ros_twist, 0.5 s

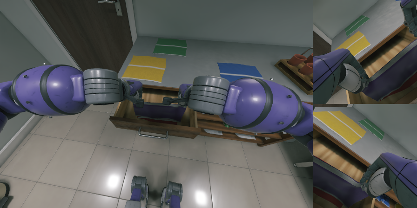R 432 -58 862, 1 0 -100, 100 2 1, 0, tips 14 48 121, 21 59 126, 3 56 124, -12 53 122. L 421 122 863, 1 0 -100, -100 10 -1, 0, tips 14 -48 121, 17 -59 126, 3 -55 124, -13 -51 121. Base. Head 8 56. Camera 177 10 1226, 55 8 -83, 14 -99 0

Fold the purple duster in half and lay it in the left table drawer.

right_twist: {linear: {x: -0.027, y: 0.000, z: -0.080}, angular: {x: 0.00, y: 0.00, z: 0.00}}
right_gripper: {position: 0.000}
right_thumb: {thumb_x: 0.000, thumb_y: 0.000, thumb_z: 0.000}
right_index: {index_x: 0.000, index_y: 0.000, index_z: 0.000}
right_middle: {middle_x: 0.000, middle_y: 0.000, middle_z: 0.000}
right_ring: {ring_x: 0.000, ring_y: 0.000, ring_z: 0.000}
left_twist: {linear: {x: -0.025, y: 0.000, z: -0.080}, angular: {x: 0.00, y: 0.00, z: 0.00}}
left_gripper: {position: 0.000}
left_thumb: {thumb_x: 0.000, thumb_y: 0.000, thumb_z: 0.000}
left_index: {index_x: 0.000, index_y: 0.000, index_z: 0.000}
left_middle: {middle_x: 0.000, middle_y: 0.000, middle_z: 0.000}
left_ring: {ring_x: 0.000, ring_y: 0.000, ring_z: 0.000}
cmd_vel: {linear: {x: 0.000, y: 0.000}, angular: {z: 0.000}}
head: {pan: 0.00, tilt: 0.00}
